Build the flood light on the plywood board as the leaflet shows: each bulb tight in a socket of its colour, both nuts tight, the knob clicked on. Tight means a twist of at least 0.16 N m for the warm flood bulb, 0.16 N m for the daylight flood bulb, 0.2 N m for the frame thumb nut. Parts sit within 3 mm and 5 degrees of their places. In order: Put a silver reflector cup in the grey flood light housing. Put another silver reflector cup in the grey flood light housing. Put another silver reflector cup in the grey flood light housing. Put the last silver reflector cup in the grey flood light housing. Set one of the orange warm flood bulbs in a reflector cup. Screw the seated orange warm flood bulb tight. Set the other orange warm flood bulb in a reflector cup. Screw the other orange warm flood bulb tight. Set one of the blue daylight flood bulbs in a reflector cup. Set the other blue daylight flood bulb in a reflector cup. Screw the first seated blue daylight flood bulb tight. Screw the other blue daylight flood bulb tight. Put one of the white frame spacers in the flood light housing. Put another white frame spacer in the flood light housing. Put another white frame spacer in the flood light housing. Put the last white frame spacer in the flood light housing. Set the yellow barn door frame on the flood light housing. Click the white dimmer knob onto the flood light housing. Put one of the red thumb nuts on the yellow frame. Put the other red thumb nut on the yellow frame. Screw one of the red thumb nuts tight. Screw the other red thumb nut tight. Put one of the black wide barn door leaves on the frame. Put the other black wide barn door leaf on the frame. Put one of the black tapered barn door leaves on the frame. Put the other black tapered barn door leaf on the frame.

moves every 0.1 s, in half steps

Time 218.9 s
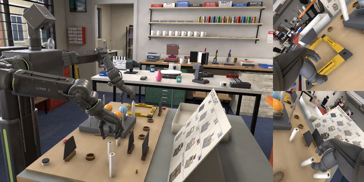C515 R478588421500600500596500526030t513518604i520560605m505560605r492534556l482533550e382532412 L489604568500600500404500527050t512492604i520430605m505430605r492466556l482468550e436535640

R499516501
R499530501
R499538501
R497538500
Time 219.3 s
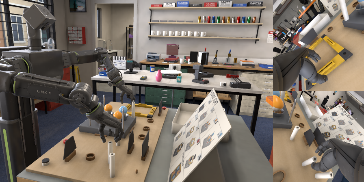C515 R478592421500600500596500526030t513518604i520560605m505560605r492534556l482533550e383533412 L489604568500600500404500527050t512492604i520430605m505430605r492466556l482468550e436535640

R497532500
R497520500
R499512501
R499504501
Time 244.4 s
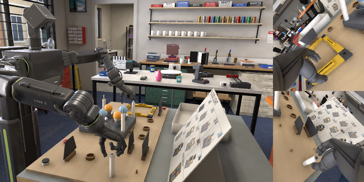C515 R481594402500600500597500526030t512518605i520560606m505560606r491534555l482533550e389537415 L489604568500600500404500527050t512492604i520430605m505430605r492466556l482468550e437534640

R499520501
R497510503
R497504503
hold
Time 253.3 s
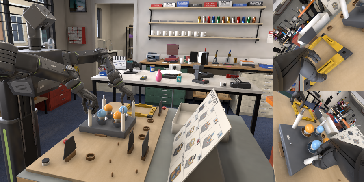C515 R447588484499600492597503525013t513525605i520549605m505552606r492536547l482535543e390519418 L489607568500600500404500527043t512488604i520432605m505432605r491466555l482468550e437536639

R497482500500500500500t500498500i500503500m500503500 L497534500t500497500i500502500m500502500r501500500l500499500
R497458500t500493500i500509500m500508500r500499503l500499503 L497526500t500503500r500500501l500500501
R497428500500500500500t500490499i500513500m500512499 L497516500m500497501l500500501
R491418483500498500500t500492499m500509499r500498506l501498505e454464493 L497508500i500498500
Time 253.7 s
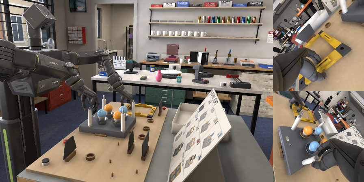C515 R447583484499600492597503525027t513519605i520557605m505559606r492535549l482534545e388516418 L489612568500600500404500527039t513486604i520434605m505434605r492466555l482467550e438538639

R477430454r500500503l500499503e423486474 Li500499500
R462464421503498500500r500500503l500500502e394522458
R451504397r500500502l500500501e374568445
R446532384506500500500l500500501e365602451 Li500499500
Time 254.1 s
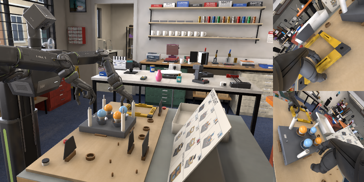C515 R443574476500600493596502526037t513515604i520564605m505564605r492535553l482534548e372518412 L489613568500600500404500527041t513487604i520434605m505434605r492466556l482467550e438538639

R446546379l500500501
R445550377504500501500r500500501l500500501 Lm500499500
R443550379503500500500
R443550379503500500500
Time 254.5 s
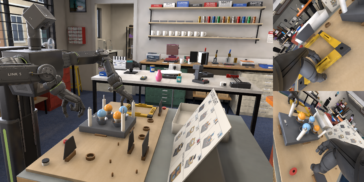C515 R434583453500600497596501527037t513514604i520564605m505564605r492535554l482533549e349536407 L489613568500600500404500527041t512488604i520434605m505434605r492466556l482467550e438538639

R442550378r500499501
R443550376503502500500l501500501
R443550379
R448554386503500500500 Lt500501501m500499501
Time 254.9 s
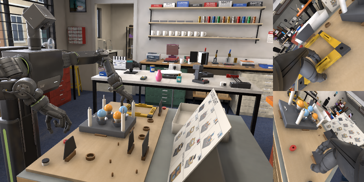C515 R426590435500600499596500526037t513514604i520564605m505564605r492534555l482533550e330548412 L489613568500600500404500527042t512488604i520433605m505433605r492466556l482467550e438538639

R454562400501500501500
R465562423
R477556454
R488542481
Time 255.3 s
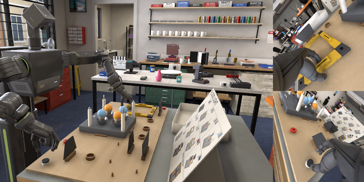C515 R419601418500600500596500526037t513514604i520564605m505564605r492534555l482533550e324551415 L489612568500600500404500527042t512488605i520433605m505433606r492466556l482467550e438538639

R496526496 Lt501502500
Lt501502499
Lm500499500
hold
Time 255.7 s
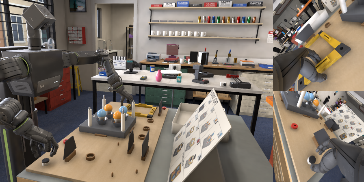C515 R419605418500600500597500526037t513514604i520564605m505564605r492534555l482533550e324550414 L489612568500600500404500527043t513489604i520433605m505434605r492466556l482467550e438538638

Lt500499500
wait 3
R500506500 Lt500497500i500503500m500503500
R501512501 Lt500495500i500505500m500505500
R501522501e508488494
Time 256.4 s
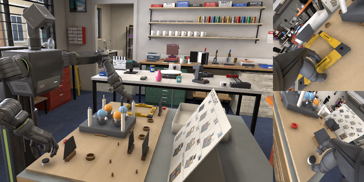C515 R419605418500600500597500526037t513514604i520564605m505564605r492534555l482533550e324550414 L489613568500600500404500527041t513487604i520434605m505434605r492466556l482467550e438538638

R500528503e510482493 Lt500495500i500505500m500505500
R497528503e510480493 Li500505500m500505500
R499524501e507492496 Lt500496500i500505500m500505500
R499516501e506496497 Lt500495500i500505500m500505500
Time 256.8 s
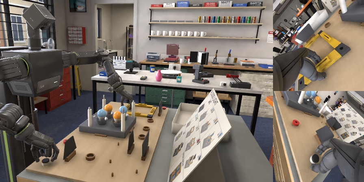C515 R419610418500600500596500526037t513514604i520564605m505564605r492534555l482533550e326548413 L489612568500600500404500527032t513484605i520441605m505439605r492466556l482467550e438538639

Li500505500m500505500
R499504501 Lt500494500i499500500m500505500
Lt500494500i500499500m500501500
Lt500494500
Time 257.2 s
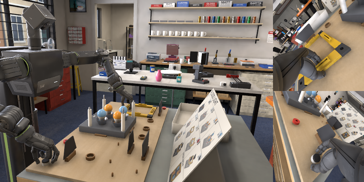C515 R419611418500600500597500526037t513514604i520564605m505564605r492534555l482533550e326548413 L489612568500600500404500527026t513481605i520443606m505443606r492466556l482467550e438538638

Lt500493500
Lt500493499
Lt500492499
Lt500491499
Lt500491498i499504499m500504499
R500498503 Lt501482494i499509498m500509497r500500498l501500499
Lt502473489i498514496m500514494l501500498
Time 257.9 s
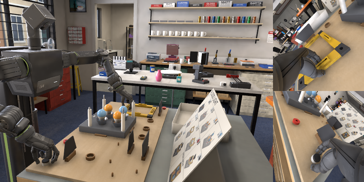C515 R419611418500600500597500526037t513514604i520564605m505564605r492534555l482533550e326548413 L489612568500600500404500527022t513477605i520442605m505442606r492466555l482467549e438538638

Lt503471488i498514496m499514494r500500497
Ll500500498
Lr500500498l500500498
Lr500500498
Lr500500498l501500498
Rt500505500i500495500m500495500l500499500
Lr500500498l500500498
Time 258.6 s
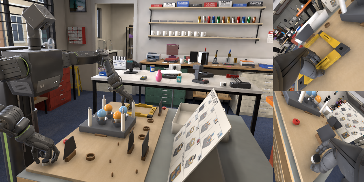C515 R419611418500600500597500526036t513515604i520563605m505563605r492534555l482533550e326548413 L489612568500600500404500528020t513476605i519443605m504443605r492467551l483467546e438538638

Ri500495500
Rt500503500i500495500m500495500
Rt500503500i500495500m500495500 Lr500499498l500499499
Ri500495500
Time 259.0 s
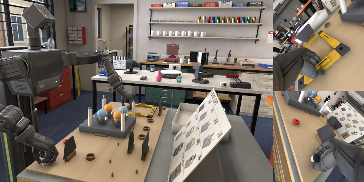C515 R419611418500600500597500526026t513519604i520557605m505558605r492534555l482532550e326548413 L489612568500600500404500528020t513476605i519443605m504443605r492467549l482467544e438538638

Rt500503500i500495500m500495500
Rt500499500i500495500m500495500
Rt500503499i500498499m500499499
Rt501511497i499496498m500497498r500500498l500501498 Lr499499499l500499499
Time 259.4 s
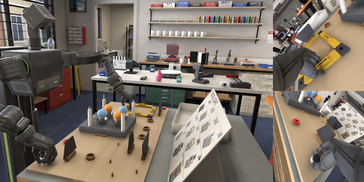C515 R419611418500600500597500526022t513518604i520552606m505553606r492534555l482532550e326548413 L489612568500600500404500528020t513476605i519443605m504443605r492466548l482466544e438538638

Rt502519495i499495498m500495497l500500498
Rt502519495i499493498m500493497r500500497l501500498
R500494500t501517496i499492498l501500498
R500484500i498491497m500492497r500500498
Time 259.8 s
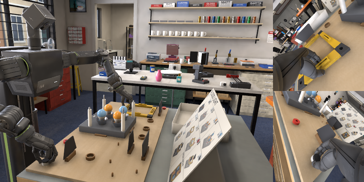C515 R419611418500600500597500526019t513522604i520554605m505554605r492533553l483533548e326548413 L489612568500600500404500528020t513476605i519443605m504443605r491465547l482465543e438538638

R501456501r500500498l500500498
R502416504r500500498l500500498
R513392518
R535392541r500500498l500500498
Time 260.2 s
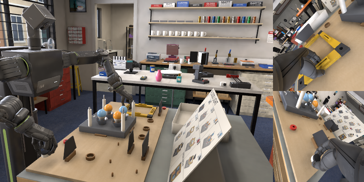C515 R420603418500600500597500526019t513522604i519553605m505554605r492533551l482533546e325548414 L489612568500600500404500528020t513476605i519443605m504443605r491465547l482465543e438538638

R559412566
R578438586
R587458597r500501499l500501499
R591468601
